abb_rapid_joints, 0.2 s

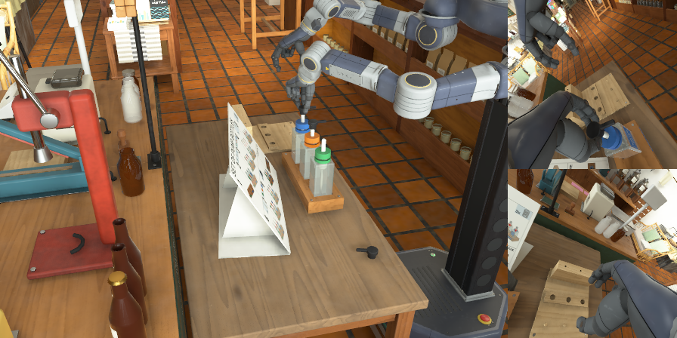R joints 61 94 -74 96 65 -84 54, 545 -321 296, 0 0 -100, 93 -36 0, 59, tips 15 10 125, 24 84 125, 6 84 125, -10 40 66, -21 39 59. L joints -3 87 -79 48 103 -65 -37, 545 -151 222, -1 -2 -100, -9 100 -2, 21, tips 13 -29 124, 23 -64 124, 6 -65 124, -10 -43 56, -22 -42 51. Torso joints 599. Base. Camera 995 1209 861, -17 -84 -52, -98 21 -2
T_ROB_R: MoveAbsJ [60.8,93.7,-74.1,95.6,64.9,-84.0,54.3], vmax, fine, tool0;
T_ROB_R: g_MoveTo 59.0;
T_ROB_R: Set_thumb [14.9,10.0,124.8];
T_ROB_R: Set_index [23.7,83.9,125.1];
T_ROB_R: Set_middle [5.9,84.2,125.5];
T_ROB_R: Set_ring [-9.7,40.1,65.7];
T_ROB_R: Set_little [-21.5,38.9,59.3];
T_ROB_L: MoveAbsJ [-3.5,86.9,-78.9,48.4,103.1,-65.4,-37.4], vmax, fine, tool0;
T_ROB_L: g_MoveTo 20.6;
T_ROB_L: Set_thumb [12.8,-28.6,123.5];
T_ROB_L: Set_index [23.1,-63.6,124.3];
T_ROB_L: Set_middle [6.3,-64.9,124.0];
T_ROB_L: Set_ring [-9.9,-43.1,55.8];
T_ROB_L: Set_little [-22.4,-41.7,50.5];
Set_torso [599.1];
Set_base [0.0,0.0,0.0];

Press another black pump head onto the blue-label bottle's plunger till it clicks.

T_ROB_R: MoveAbsJ [60.5,93.7,-74.1,95.0,64.9,-83.9,54.0], vmax, fine, tool0;
T_ROB_R: g_MoveTo 59.5;
T_ROB_R: Set_thumb [15.1,10.0,124.8];
T_ROB_R: Set_index [23.7,84.0,125.1];
T_ROB_R: Set_middle [6.1,85.2,125.5];
T_ROB_R: Set_ring [-9.8,40.0,65.7];
T_ROB_R: Set_little [-20.6,38.9,58.6];
T_ROB_L: MoveAbsJ [-3.9,85.2,-79.5,47.5,102.5,-64.9,-38.6], vmax, fine, tool0;
T_ROB_L: g_MoveTo 6.1;
T_ROB_L: Set_thumb [17.8,-60.7,110.6];
T_ROB_L: Set_index [20.9,-48.3,118.7];
T_ROB_L: Set_middle [5.7,-49.2,117.6];
T_ROB_L: Set_ring [-10.2,-42.4,56.1];
T_ROB_L: Set_little [-21.2,-41.3,51.0];
Set_torso [597.9];
Set_base [0.2,0.2,0.0];
